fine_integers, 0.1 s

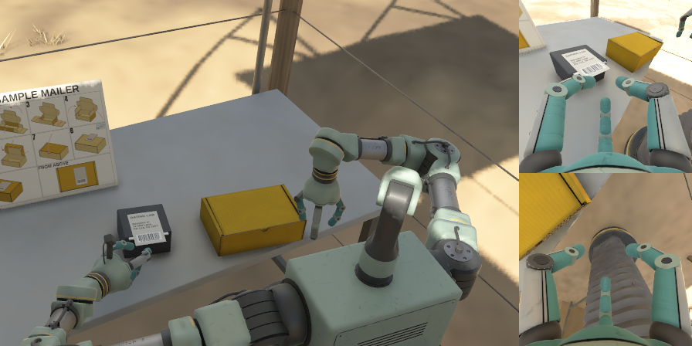R 425 -145 136, -4 -3 -100, -91 -42 5, 67, tips 0 -42 146, 36 21 147, -36 21 147. L 474 303 111, 62 -74 -27, -49 -63 61, 35, tips 0 26 147, 22 -13 146, -22 -13 147. Base. Camera -630 634 1291, 69 -39 -62, -40 -91 12
42520,-14507,13613,26091,-16627,-345,6727,0,-4173,14639,3619,2083,14651,-3582,2078,14665,47361,30290,11098,19815,-1869,10839,3511,0,2580,14654,2207,-1257,14630,-2196,-1287,14654,0,0,0

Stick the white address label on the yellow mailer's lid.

42525,-14523,13593,26100,-16634,-348,6763,0,-4075,14636,3646,2108,14656,-3622,2133,14670,47737,31404,10871,18763,-2837,12171,3535,0,2568,14699,2263,-1240,14655,-2220,-1313,14665,-24,14,4
